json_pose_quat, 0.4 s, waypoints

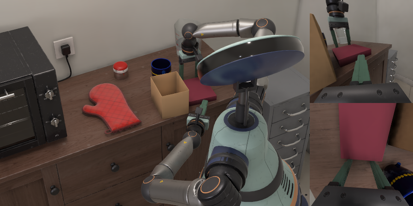R 335 -515 816, 0 1 -100, 81 59 1, 55. L 235 -382 810, 3 -100 -3, -100 -3 0, 0. Camera -105 1175 2086, 26 -74 -62, -95 -31 -3
{"right": {"position": [0.335, -0.515, 0.816], "rotation": [0.001, -0.452, -0.892, -0.005], "gripper": 0.055}, "left": {"position": [0.235, -0.382, 0.810], "rotation": [0.485, 0.515, -0.500, 0.500], "gripper": 0.000}}

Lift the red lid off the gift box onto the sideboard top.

{"right": {"position": [0.340, -0.523, 0.816], "rotation": [0.014, -0.452, -0.892, -0.011]}, "left": {"position": [0.231, -0.373, 0.811], "rotation": [0.481, 0.520, -0.498, 0.500]}}
